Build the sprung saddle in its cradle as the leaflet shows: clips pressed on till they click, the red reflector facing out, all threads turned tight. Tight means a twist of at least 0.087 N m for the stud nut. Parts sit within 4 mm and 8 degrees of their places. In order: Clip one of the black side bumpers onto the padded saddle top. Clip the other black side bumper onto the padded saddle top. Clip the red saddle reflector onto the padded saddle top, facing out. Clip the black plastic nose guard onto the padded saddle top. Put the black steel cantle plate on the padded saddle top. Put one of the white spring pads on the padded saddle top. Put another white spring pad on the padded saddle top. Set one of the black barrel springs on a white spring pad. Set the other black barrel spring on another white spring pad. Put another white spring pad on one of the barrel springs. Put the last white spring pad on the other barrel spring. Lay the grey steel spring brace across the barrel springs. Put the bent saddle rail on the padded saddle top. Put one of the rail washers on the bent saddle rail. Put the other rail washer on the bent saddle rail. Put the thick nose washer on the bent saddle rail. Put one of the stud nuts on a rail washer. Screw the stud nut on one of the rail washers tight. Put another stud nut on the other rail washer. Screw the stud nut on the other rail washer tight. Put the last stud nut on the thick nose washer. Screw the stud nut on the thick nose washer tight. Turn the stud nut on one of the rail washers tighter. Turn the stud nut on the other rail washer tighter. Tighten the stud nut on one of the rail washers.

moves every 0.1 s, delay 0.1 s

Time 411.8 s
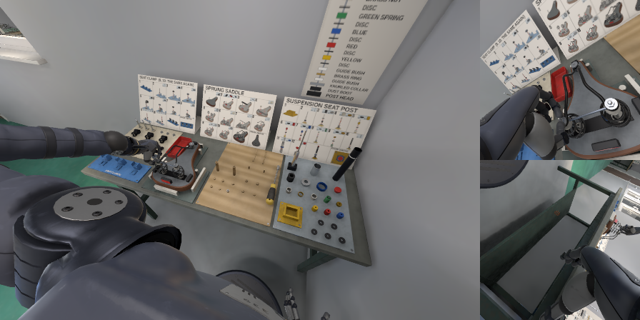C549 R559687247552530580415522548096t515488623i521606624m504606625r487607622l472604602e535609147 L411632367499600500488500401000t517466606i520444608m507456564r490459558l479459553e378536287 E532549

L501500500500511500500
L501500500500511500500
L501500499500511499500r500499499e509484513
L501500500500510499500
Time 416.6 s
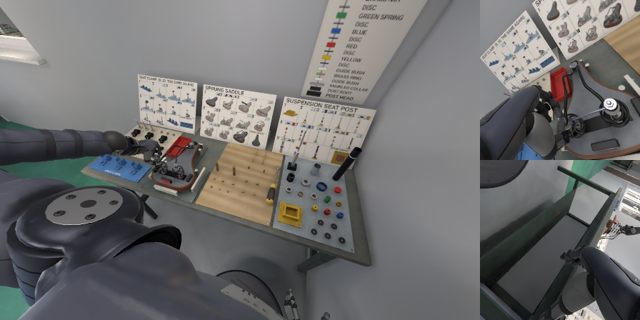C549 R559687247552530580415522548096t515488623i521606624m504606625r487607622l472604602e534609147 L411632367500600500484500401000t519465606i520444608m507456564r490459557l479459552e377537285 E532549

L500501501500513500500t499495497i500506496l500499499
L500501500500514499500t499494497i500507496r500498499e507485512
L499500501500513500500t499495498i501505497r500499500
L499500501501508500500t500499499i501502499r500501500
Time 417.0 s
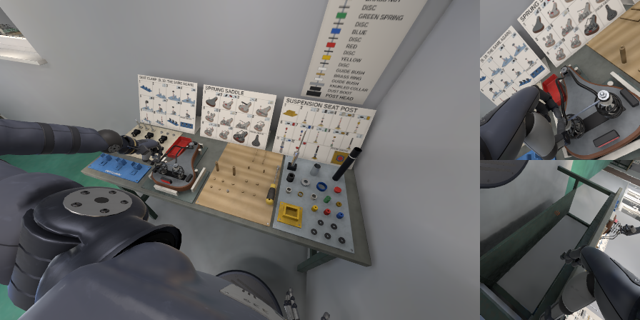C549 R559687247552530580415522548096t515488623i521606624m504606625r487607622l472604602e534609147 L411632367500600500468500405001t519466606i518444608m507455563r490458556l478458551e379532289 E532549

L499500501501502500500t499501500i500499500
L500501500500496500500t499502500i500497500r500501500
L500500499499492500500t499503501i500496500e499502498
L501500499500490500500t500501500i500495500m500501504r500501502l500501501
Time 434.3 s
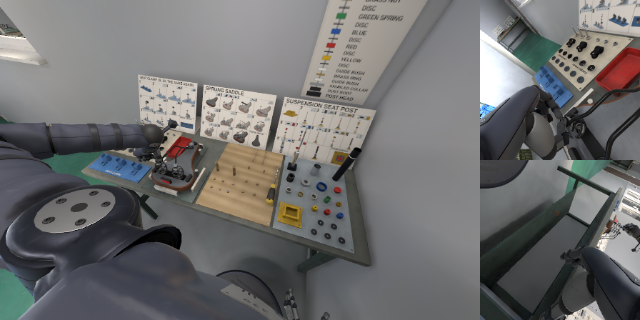C549 R559687247552530580415522548096t515488623i521606624m504606625r487607622l472604602e534609147 L410632366500600500587500451000t518466607i519446608m506457571r490460563l479461557e381550301 E532549

Lm500500497
Lm500500497r500500497
Lm500500497r500500497l500500498
hold
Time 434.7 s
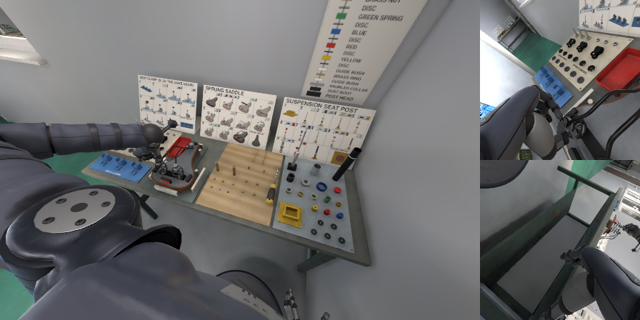C549 R559687247552530580415522548096t515488623i521606624m504606625r487607622l472604602e534609147 L410632366500600500587500451000t518466608i519446609m506457567r491460560l479460554e381550301 E532549

Lm500500497r500499497l500500498
hold
hold
Lm500499498r499499499l500499499
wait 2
Lm500499499r500499499l500499499
hold
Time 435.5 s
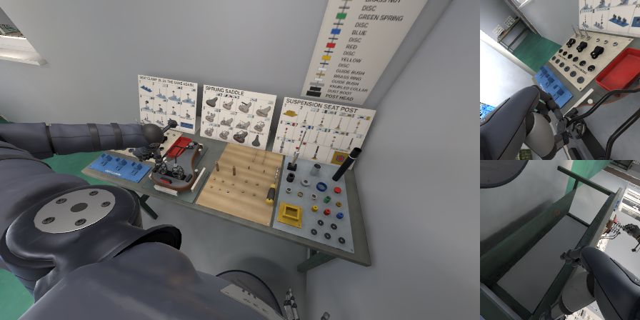C549 R559687247552530580415522548096t515488623i521606624m504606625r487607622l472604602e534609147 L410632366500600500587500451000t518466608i519446609m506455562r490458556l478458551e381550301 E532549

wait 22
L500502500500511500500
L500502501500522500500
L499502501500526500500
L499502501500527500500
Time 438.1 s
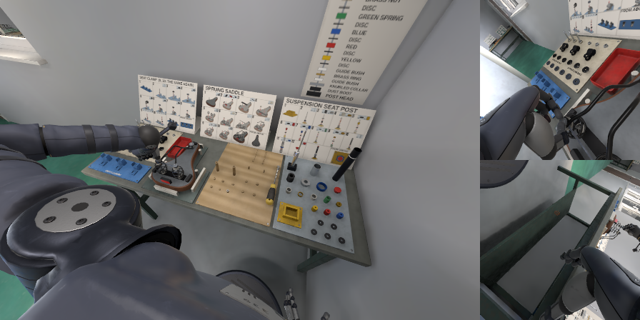C549 R559687247552530580415522548096t515488623i521606624m504606625r487607622l472604602e534609147 L410632367500600500576500435000t518466608i519446609m506455562r490458556l478458551e379547296 E532549

L500502501500527500500
L500502501500527500500
L500502501500527500500
L500502500500527500500
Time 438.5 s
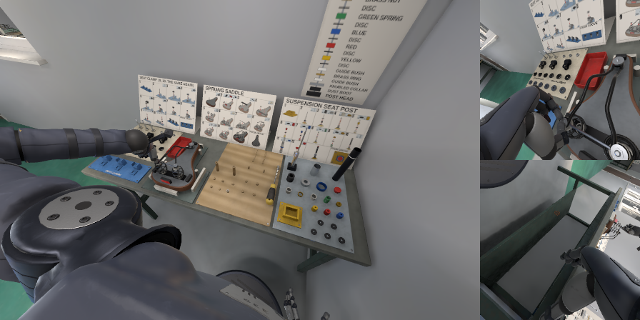C549 R559687247552530580415522548096t515488623i521606624m504606625r487607622l472604602e534609147 L410632367500600500545500411001t518466608i519446609m506455562r490458556l478458551e377542290 E532549

L500502500500527500500e498493488
L500502500500527500500
L500502500500527500500
L501503500500526500500
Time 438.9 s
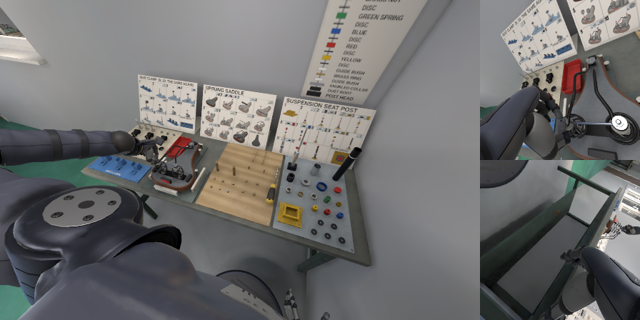C549 R559687248552530580415522548096t515488623i521606624m504606625r487607622l472604602e534609147 L410632367500600500513500401001t520466608i519446609m506455562r490458556l478458551e377539286 E532549

L501502500500525500500
L501502499500524499500
L501502499500517500500e510481516
hold
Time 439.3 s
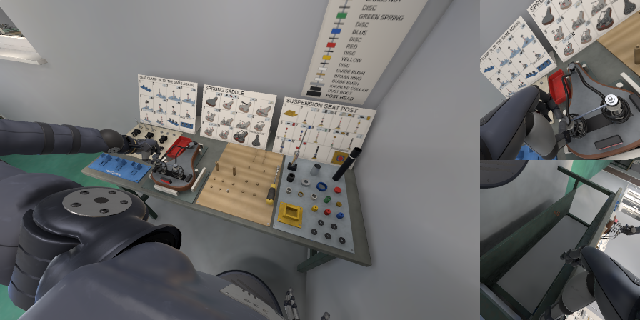C549 R559687247552530580415522548096t515488623i521606624m504606625r487607622l472604602e534608147 L410632367500600500474500403000t521466608i519446609m506455562r490458556l478458551e381529291 E532549

L502502499500502500500
hold
hold
hold
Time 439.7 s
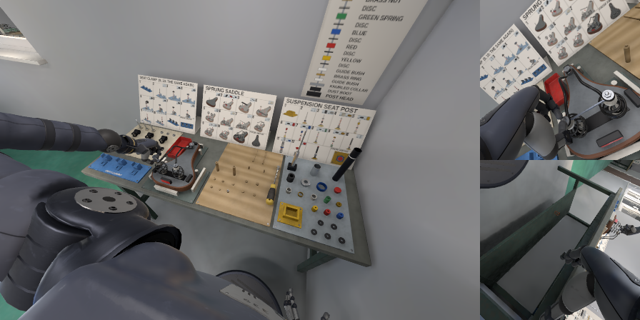C549 R559687247552530580415522548096t515488623i521606624m504606625r487607622l472604602e535609147 L410632368500600500471500404000t521466608i519446609m506455562r490458556l478458551e381529291 E532549

hold
L501502499
hold
Li506524479r500499500
hold
hold
Lt499476481
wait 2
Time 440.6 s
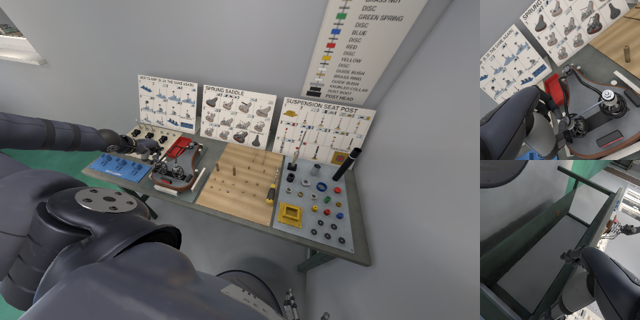C549 R559687247552530580415522548096t515488623i521606624m504606625r487607622l472604602e534609147 L410632367500600500471500404000t521466608i519446609m506455562r490457556l478458551e381529292 E532549

hold
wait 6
Lt498476482i506524478
hold
hold
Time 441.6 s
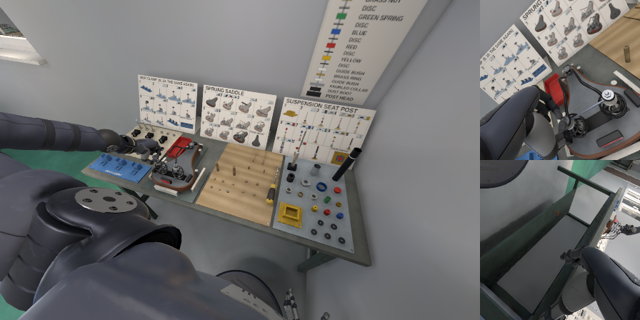C549 R559687247552530580415522548096t515488623i521606624m504606625r487607622l472604602e534609147 L410632367500600500471500404000t520466608i519446609m506455562r490457556l478458551e381529292 E532549

hold
hold
hold
hold
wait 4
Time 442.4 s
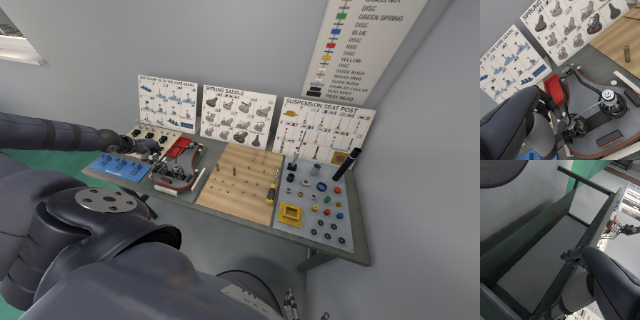C549 R559687247552530580415522548096t515488623i521606624m504606625r487607622l472604602e534609147 L410632367500600500471500404000t519466608i519446609m506455562r490457556l478458551e381529291 E532549

L500500500500500500500
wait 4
Lt499487492i503514490
Lt500501500i500501500
Lt500502500i500499500
Lt500503500i499497500
Lt500504500i499495500
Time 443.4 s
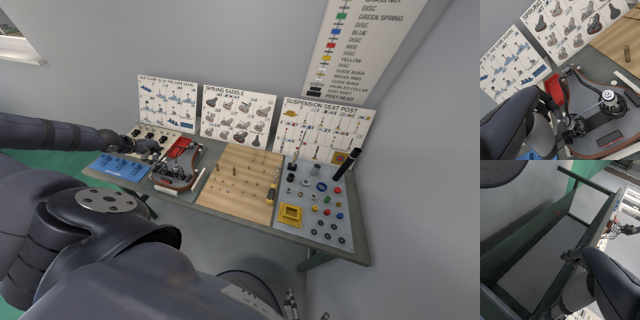C549 R559687247552530580415522547096t515488623i521606624m504606625r487607622l472604602e534609147 L410632367500600500471500404002t519467608i519446609m506455562r490457556l478458551e381529291 E532549

Lt500505500i499491500m500500502r500501502l500501501
Lt499501499i499494499m500501506r500500504l500502505
Lt499499499r500501503l500501504
L501497500t499497499i500500499m500500506r500502506l501502504
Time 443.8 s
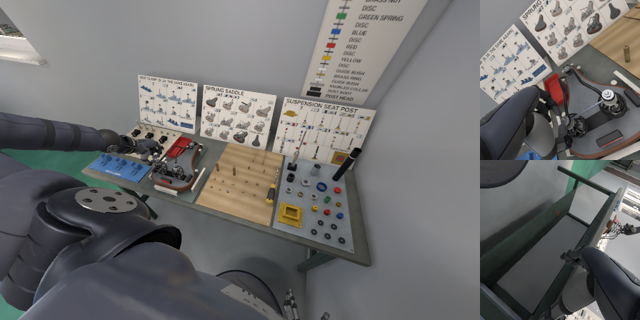C549 R559687247552530580415522548096t515488623i521606624m504606625r487607622l472604602e534609147 L410632367500600500471500404008t518470607i518438609m506456567r490457559l478460554e381529291 E532549

L501491499m500500506r500502505l501501504
L505485497t499500500i500499500m500501505r499500504l501501504
L513481496500498500500t500501500m500501504r500500502
L526486492500496500500r500500502
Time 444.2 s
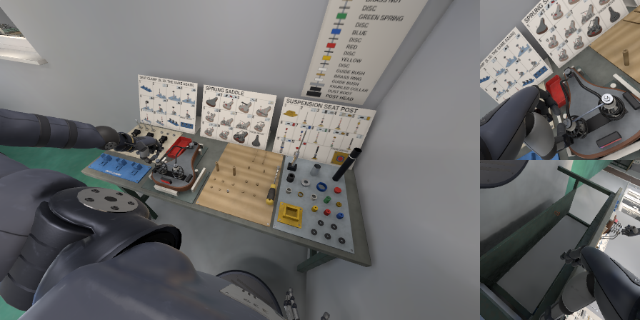C549 R559687247552530580415522548096t515488623i521606624m504606625r487607622l472604602e534609147 L413627366500600500472500404007t517469607i518437608m506457573r490459564l479461558e381526289 E532549

L539497489499494500500i500500499l500500501
L548507488500492500500
L551513489500491500500
L551517489500491500500
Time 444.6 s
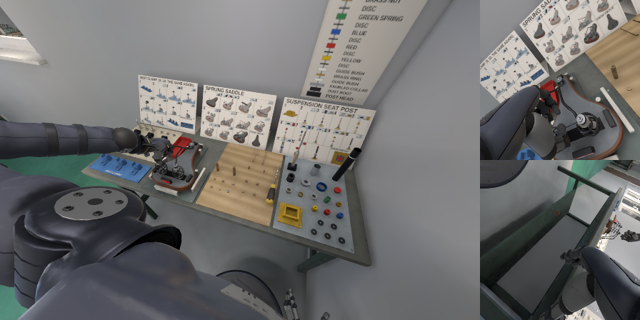C549 R559687247552530580415522548096t515488623i521606624m504606625r487607622l472604602e535609147 L431628361500600500483500402007t518469606i518437608m506457574r490459566l479461559e378538289 E532549

L550520488500490500500
L549521487500489500500
L549522487500489500500
L548524487500489500500
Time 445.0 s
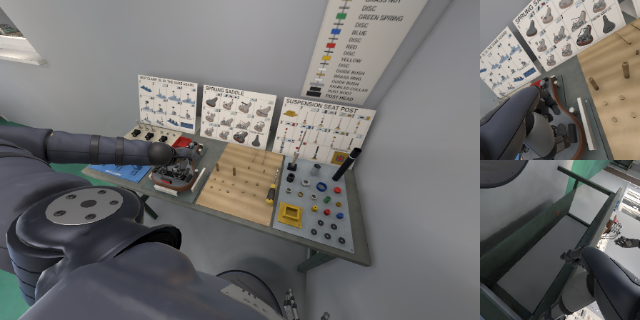C549 R559687247552530580415522548096t515488623i521606624m504606625r487607622l472604602e534609147 L453637356500600500498500400007t518469606i518437608m506457574r490459566l479461559e384552306 E532549

L548525487500490500500
L547526488500490500500
L546527488500491500500
L543525489500492500500e546537532
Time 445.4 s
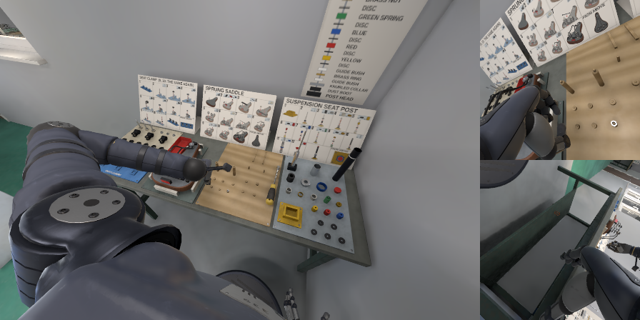C549 R559687247552530580415522547096t515488623i521606624m504606625r487607622l472604602e534609147 L473648351501600500513500401007t518469606i518437608m506457574r490459566l479461559e401569324 E532549

L537523490500493501500e543531525
L529520492500495501500
L520517494499497500500
L511512497
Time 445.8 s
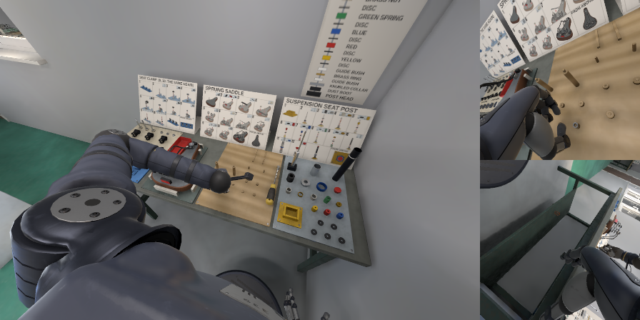C549 R559687247552530580415522547096t515488623i521606624m504606625r487607622l472604602e534609147 L486657347500600500520500402007t518469606i518437608m506457574r490459566l479461559e416580332 E532549

hold
L500501499
hold
hold
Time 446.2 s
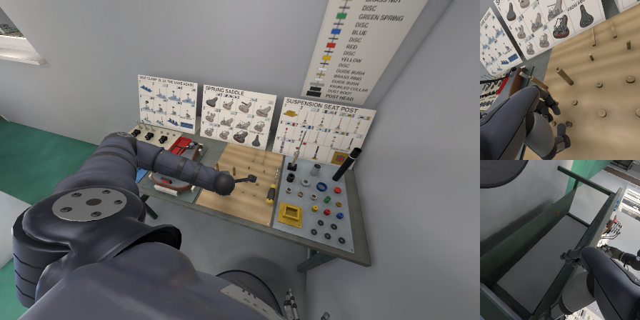C549 R559687247552530580415522548096t515488623i521606624m504606625r487607622l472604602e534609147 L487659347500600500521499402007t518469606i518437608m506457574r490459566l479461559e417581332 E532549

Le499504497
Le495512491
L500500500e493518487
L500500500e493520485
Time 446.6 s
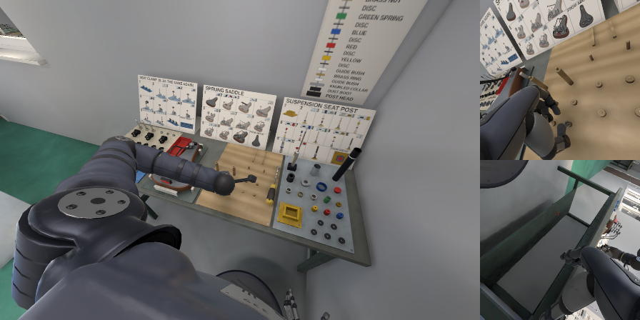C549 R559687247552530580415522548096t515488623i521606624m504606625r487607622l472604602e534609147 L487659347500600499521499402007t518469606i518437608m506457574r490459566l479461559e415585329 E532549

Le494520484
Le494520483
Le495521482
Le496521481
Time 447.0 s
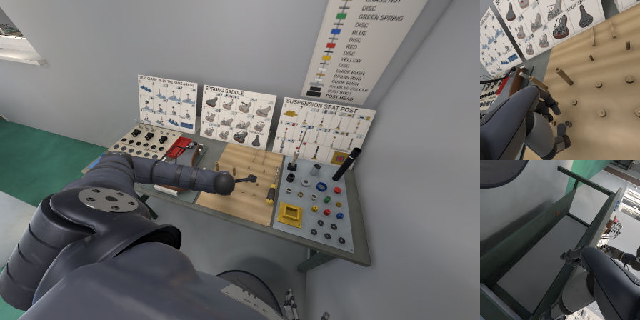C549 R559687247552530580415522548096t515488623i521606624m504606625r487607622l472604602e534609147 L487658347500600499521499402007t518469606i518437608m506457574r490459566l479461559e412594322 E532549

L500500500501500500500e497522480
Le498522479
Le500524477
Le502524475
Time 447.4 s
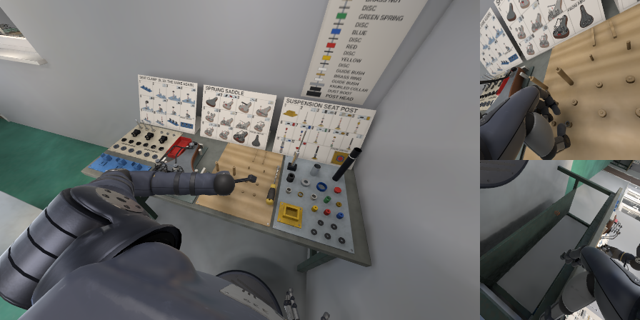C549 R559687247552530580415522548096t515488623i521606624m504606625r487607622l472604602e534609147 L487658347500600500521500402007t518469606i518437608m506457574r490459566l479461559e411601315 E532549

Le504525473
Le506525471
Le508525470
Le508520475
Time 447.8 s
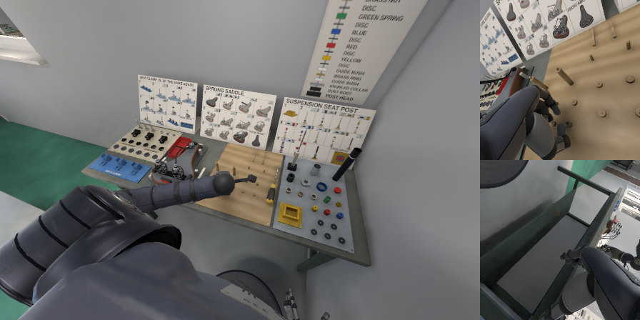C549 R559687247552530580415522547096t515488623i521606624m504606625r487607622l472604602e534609147 L487659347500600500521499402007t518469606i518437608m506457574r490459566l479461559e413614301 E532549

hold
hold
L500501500
L500507500
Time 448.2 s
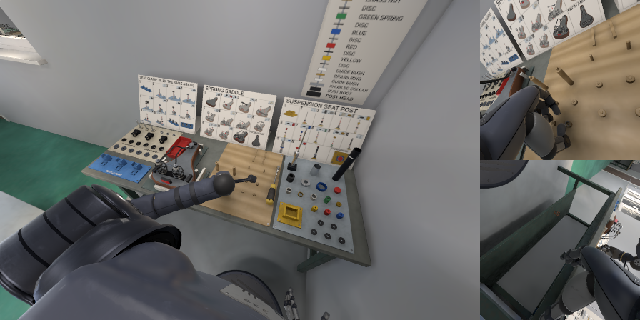C549 R559687247552530580415522548096t515488623i521606624m504606625r487607622l472604602e534609147 L487659347500600500521500402007t518469606i518437608m506457574r490459566l479461559e414617298 E532549

L500514499500501500500
L501515499
L500511500
L500506500
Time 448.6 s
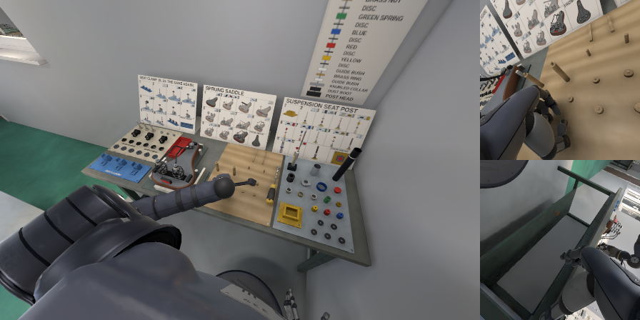C549 R559687247552530580415522548096t515488623i521606624m504606625r487607622l472604602e534609147 L487664347500600500520500402007t518469606i518437608m506457574r490459566l479461559e414617296 E532549

hold
hold
Lt500496500i500504500
L500500500t500495500
Li501505500
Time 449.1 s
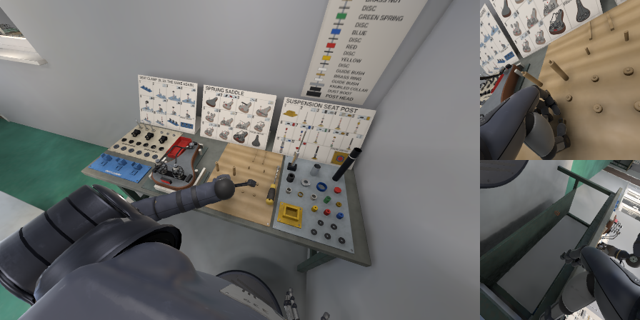C549 R559687247552530580415522548096t515488623i521606624m504606625r487607622l472604602e534609147 L487665347500600500520500402007t518469606i518437608m506457574r490459566l479461559e414618296 E532549

Li501505500
Lt500499500i501505500
Lt500499500i500505500
Lt500502500i500501500
